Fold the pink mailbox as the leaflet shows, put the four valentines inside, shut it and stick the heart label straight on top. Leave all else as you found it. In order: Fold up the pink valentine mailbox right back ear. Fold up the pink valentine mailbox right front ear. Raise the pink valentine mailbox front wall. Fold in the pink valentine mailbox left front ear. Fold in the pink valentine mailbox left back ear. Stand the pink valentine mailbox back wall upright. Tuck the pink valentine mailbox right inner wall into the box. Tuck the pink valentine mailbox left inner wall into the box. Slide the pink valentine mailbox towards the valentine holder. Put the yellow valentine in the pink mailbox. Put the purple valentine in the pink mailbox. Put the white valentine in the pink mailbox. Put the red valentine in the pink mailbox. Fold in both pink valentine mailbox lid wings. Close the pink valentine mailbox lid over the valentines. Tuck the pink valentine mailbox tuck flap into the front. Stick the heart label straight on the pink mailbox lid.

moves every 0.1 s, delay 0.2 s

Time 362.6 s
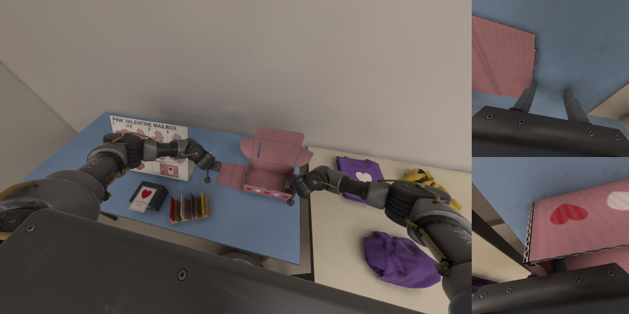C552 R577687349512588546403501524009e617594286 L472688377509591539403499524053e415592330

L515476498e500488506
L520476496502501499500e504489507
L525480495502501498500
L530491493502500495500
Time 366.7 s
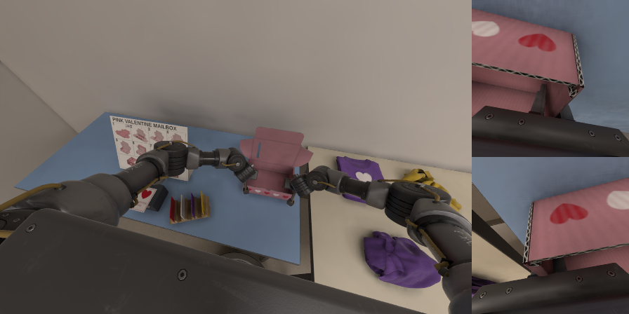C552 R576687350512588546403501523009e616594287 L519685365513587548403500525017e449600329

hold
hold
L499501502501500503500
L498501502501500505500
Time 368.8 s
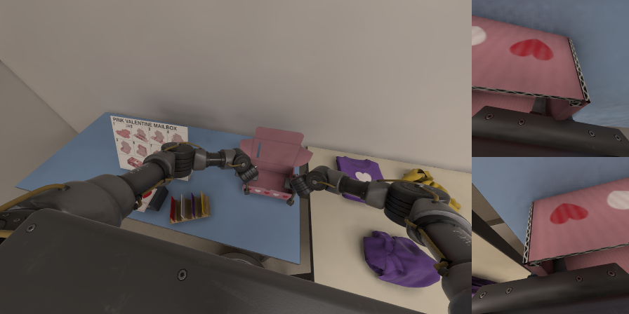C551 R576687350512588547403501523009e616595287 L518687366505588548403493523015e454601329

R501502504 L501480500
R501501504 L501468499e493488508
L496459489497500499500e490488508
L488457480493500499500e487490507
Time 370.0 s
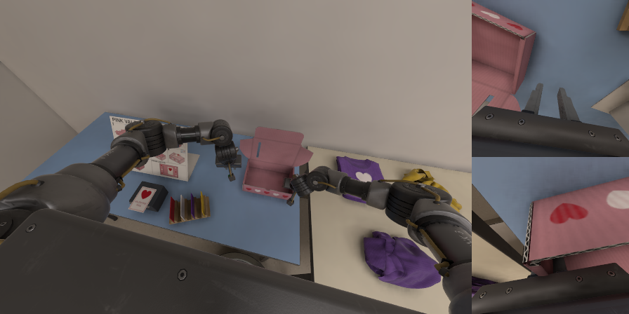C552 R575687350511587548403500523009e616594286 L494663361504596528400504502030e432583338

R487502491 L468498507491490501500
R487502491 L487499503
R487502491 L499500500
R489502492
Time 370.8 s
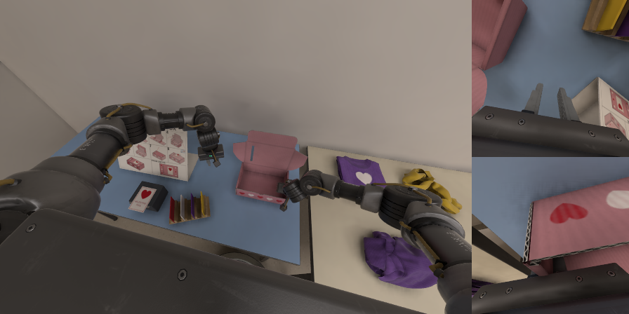C552 R567686344512587548403500523009e613598286 L475661366498599512402500482030e422574340

hold
hold
hold
L498500500
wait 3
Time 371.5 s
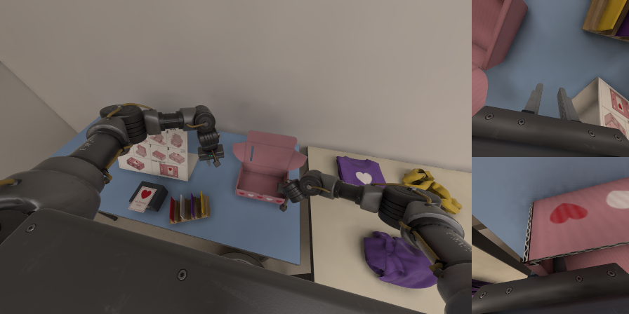C552 R567686344512587548403500523009e613598286 L474661366498599512402500482030e422574340

B498500500
B489500500
B474500500
L499498497 B459500500
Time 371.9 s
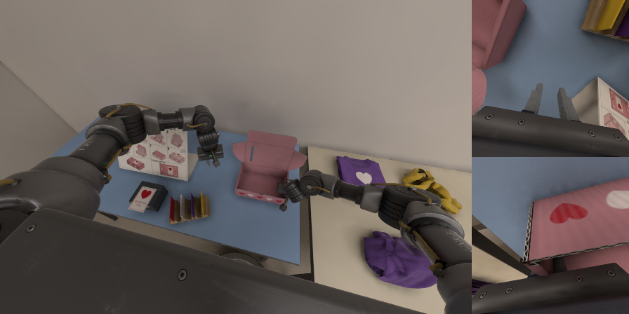C552 R567686344512587547403500523009e613598285 L474661365498599512402500482030e422574340

B448500500
B441500500
B438500499
B441500499
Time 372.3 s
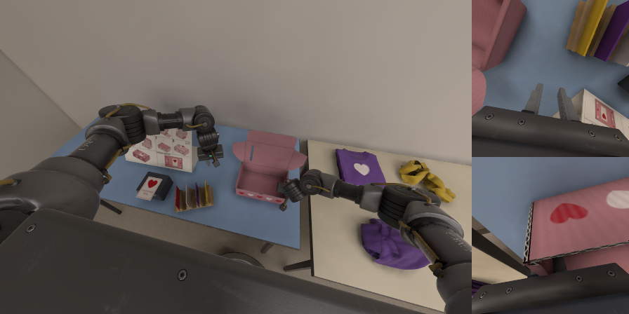C552 R567686344511587547403500523009e614598288 L474661365498599511402500482030e422574342

B449500500
B459500500
B474500500
B489500500
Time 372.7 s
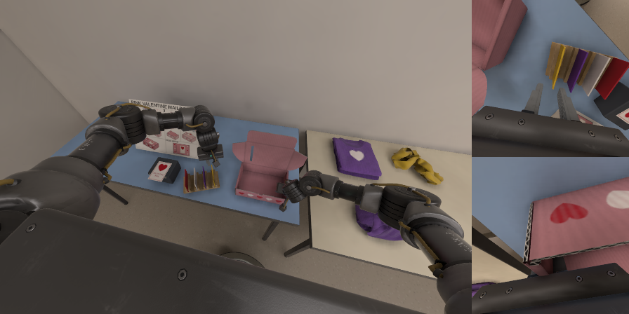C552 R567686344512587548403500523009e614598288 L474661366498599512402500482030e422574342

hold
hold
hold
hold
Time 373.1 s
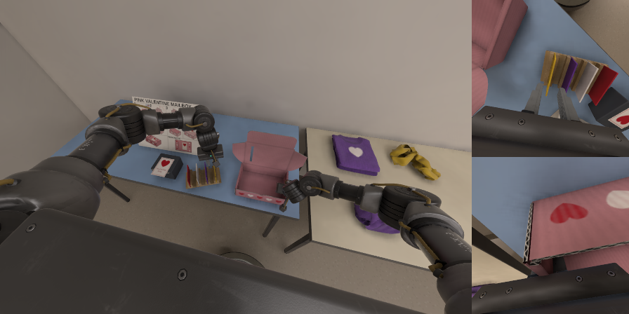C552 R566687343511588547403500523009e613598285 L474661366498599512402500482030e421574340

R500499499500500500500
hold
hold
hold
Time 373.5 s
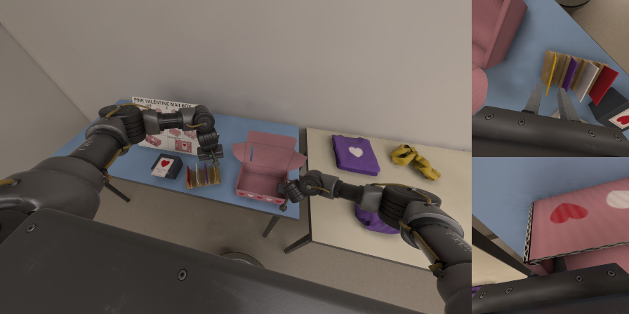C552 R566686343511588547403500523009e613598286 L474661366498599512402500482030e422574340

hold
hold
hold
hold
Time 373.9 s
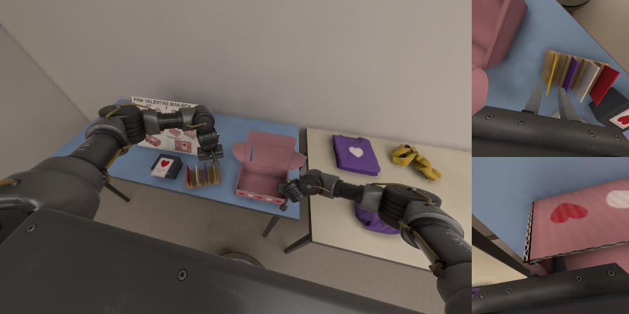C552 R566686343511588546403500523009e613598286 L474661365498599512402500482030e422574340

R500500500500500500515 L501509499
L502517498500499500500
L502523497
L502522499
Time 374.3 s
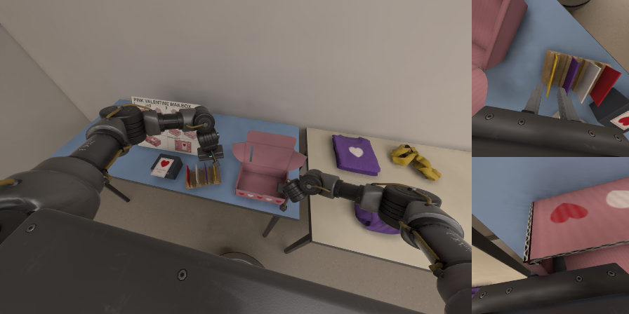C552 R566686343511588546403500523011e613598285 L474663365498599511402500482030e422574339

L500523500501500500500
L500521500
L500514499
L500505500
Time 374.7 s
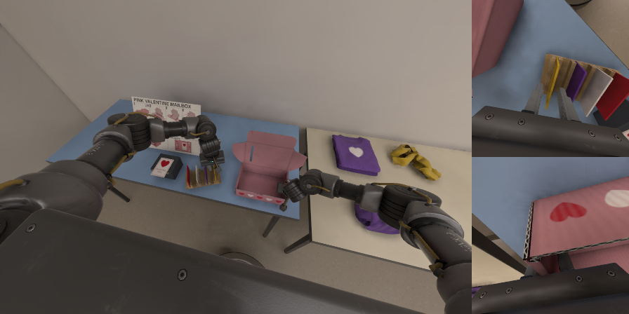C552 R566686343511588546403500523024e613598285 L475672365498599512402500481030e424580338

hold
L500500500500500500470
hold
hold
hold
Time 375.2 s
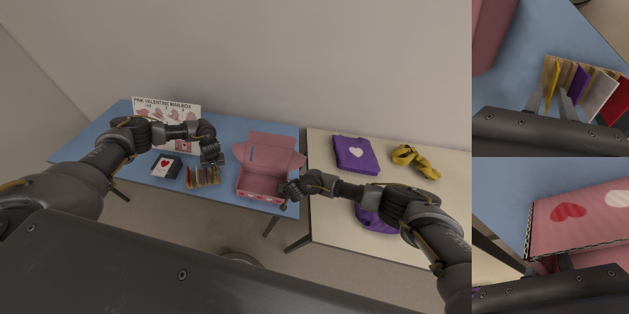C552 R566686343511588546403500523024e613598286 L475674365498599512402500481030e424582337

hold
hold
hold
hold
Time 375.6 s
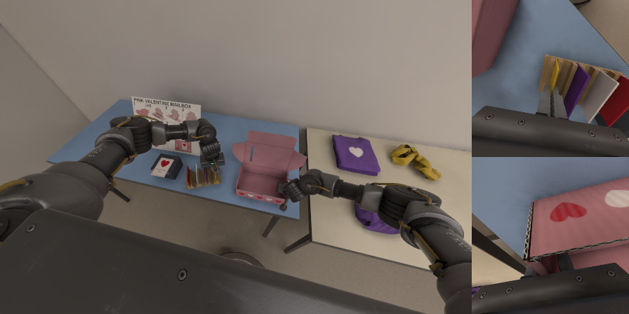C552 R566686343511588546403500523024e613598286 L475674365498599512402500481003e424582337

L500485500
L500470500
L500454501e494470509
L501449498e493474507
L507455493500504498500e492491501
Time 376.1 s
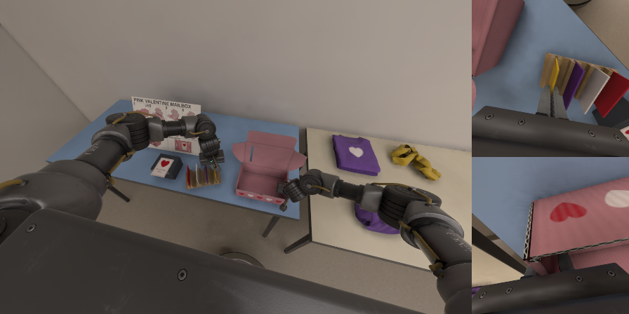C552 R566686343511588546403500523024e613598286 L475667365498599512402500482003e423579338

L515469486501508495500
L525484479503512492500
L535493475504515490500e498498500
L542499476504517489500e503496502
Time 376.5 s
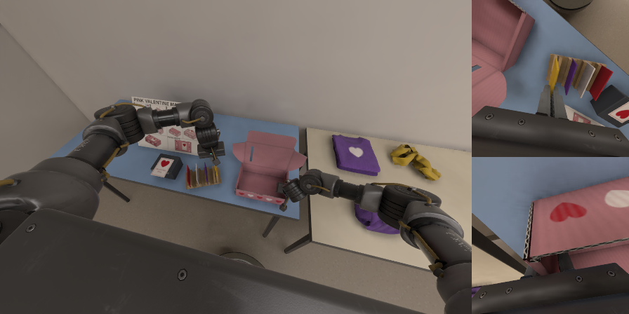C552 R566686343511588546403500523024e613598286 L479651361504599514401505489003e420574339

L545499481504517489500
L546500485504517489500
L546500487504517489500
L547501489504517488500
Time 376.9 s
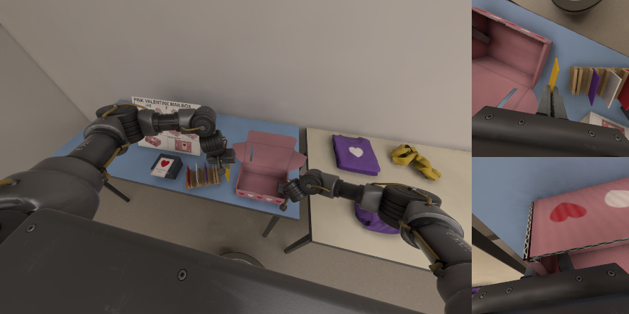C552 R566686343511588546403500523024e613598286 L495650353521596517403519512003e421573340

L548502489504517488500
L547503489504517488500
L545505488505516489500
L538516492504512491500
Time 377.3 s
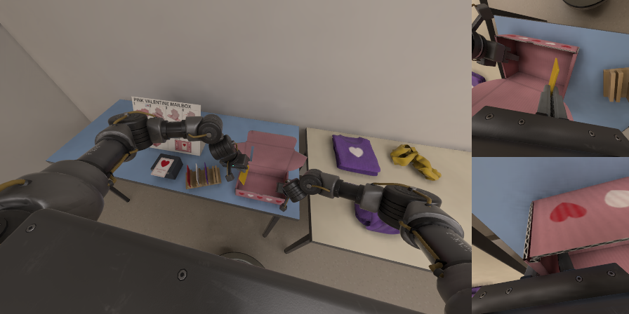C552 R566686343511588546403500523024e613598286 L514651348540591515412533536003e425579338

L530529496502508494500
L521544502501504497500
L515550506
L507543505
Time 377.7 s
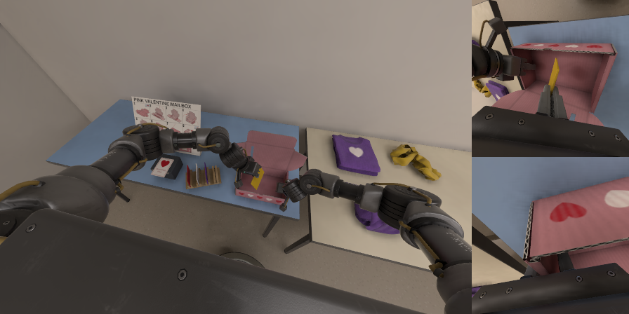C552 R566686343511588546403500523024e613598286 L529658345551585511423540550003e431588336

L502530502500500500500
L499515500
L499506500
hold
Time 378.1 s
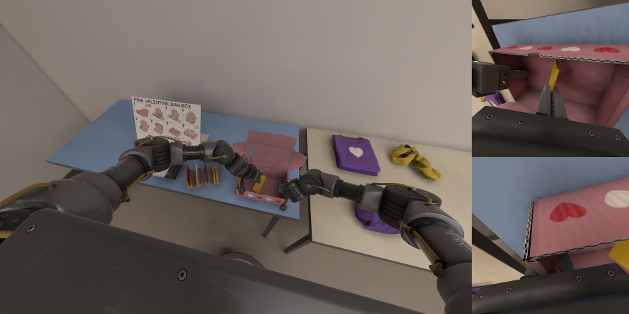C552 R566686343511588546403500523024e613598286 L532673346552585511424540551003e436597331

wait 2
L500499500500500500527
L499498501
L499498501
L498496500
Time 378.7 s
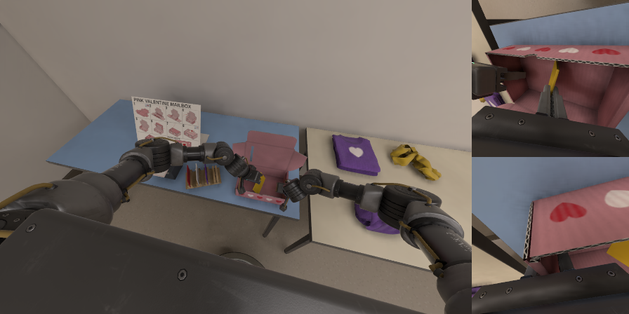C552 R566686343511588546403500523024e613598286 L531674346552585511424540551003e436598330

L493487498e491491505
L487475497
L480466493
L474464490499498501500
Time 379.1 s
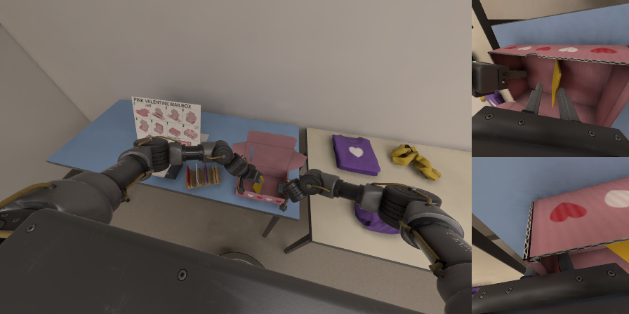C552 R566686343511588546403500523024e613598286 L530672346552585511424540551030e434597331

L465474497498493505500
L457488507497488509500e480481505
L452498515496484511500e483482505
L451501517495483511500e485484504
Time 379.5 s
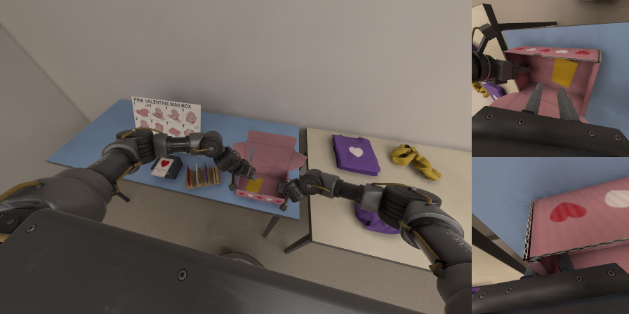C552 R566686343511588546403500523024e613598286 L520659344549586512421539547030e424590334

L451502517495483511500e486486503
L451502517495483511500
L451501517495483511500
L451501517496483512500
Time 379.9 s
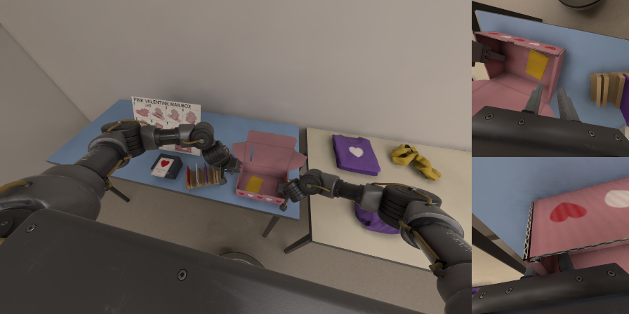C552 R566686343511588546403500523024e613598286 L501658350533593516408528526030e417584335

L451501516496484512500
L452501516496484511500e493482504
L453502515495483511500e495478506
L457502514496484511500e498479506
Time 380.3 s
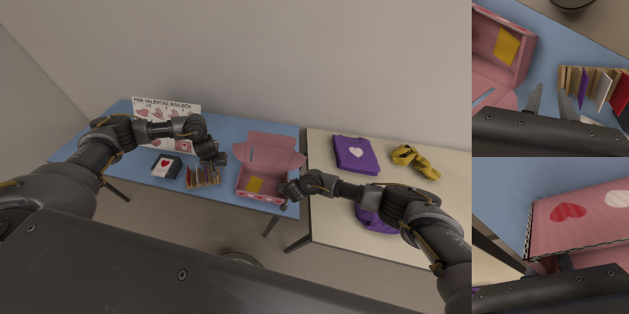C552 R566686343511588546403500523024e613598286 L481659357514598516401514502030e413579336

L471505509497490507500e500487504
L487507505e501494502
L497507501e502499501
hold
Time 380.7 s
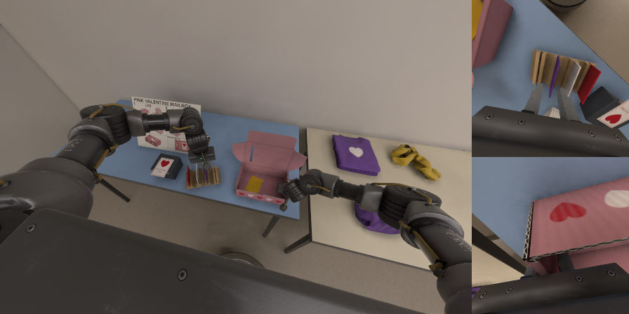C552 R566686343511588546403500523024e613598285 L465660362499599512402501482030e412572337

hold
hold
hold
L500512498
L499524497
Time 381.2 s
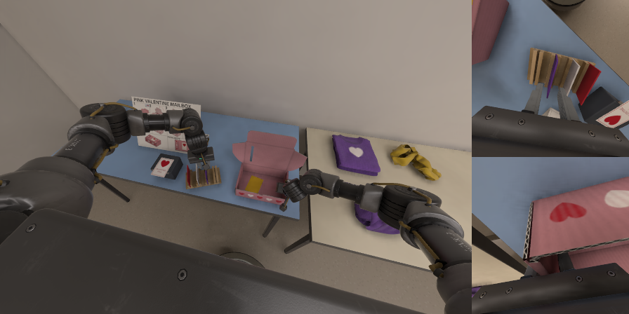C552 R566686343511588546403500523024e613598286 L464662362498599512402500481030e412571338

L499531497
L499529499
L500519499
hold
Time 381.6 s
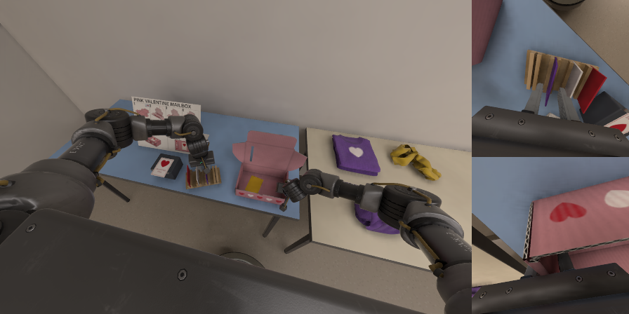C552 R566686343511588546403500523024e613598286 L464669362498599512402500481030e413576337

hold
L500500500500500500470
hold
hold
hold
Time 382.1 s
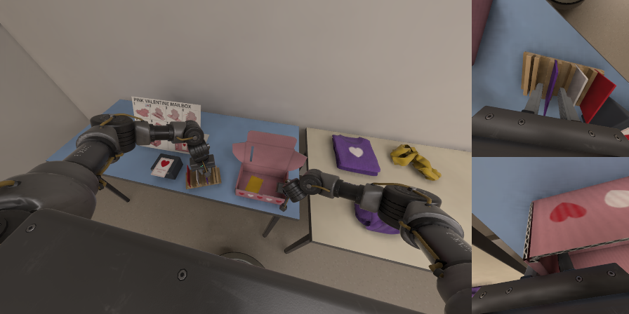C552 R566686343511588546403500523024e613598286 L464674362498599512402500481030e413579336

hold
hold
hold
hold
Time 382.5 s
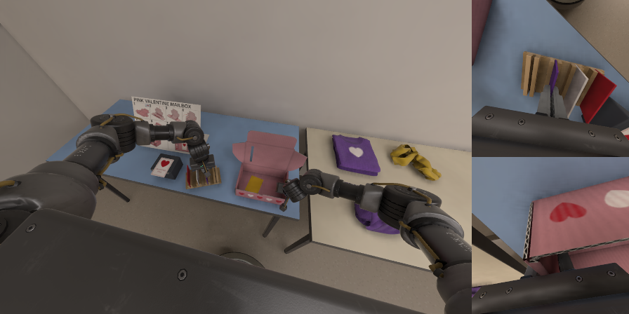C552 R566686343511588546403500523024e613598286 L464674362498599512402500481003e413579336

L500485500
L500470500
L501455501e494472507
L502451499e493479504
L511456497501503498500e496492501
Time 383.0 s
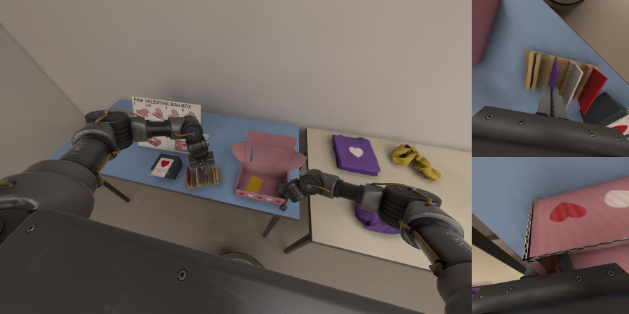C552 R566686343511588546403500523024e613598286 L464667361498599512402501482003e412576336

L522468492502508496500e501501500
L536483487503512493500e507498503
L546493482503515491500e511492506
L552499478504516489500e513496505
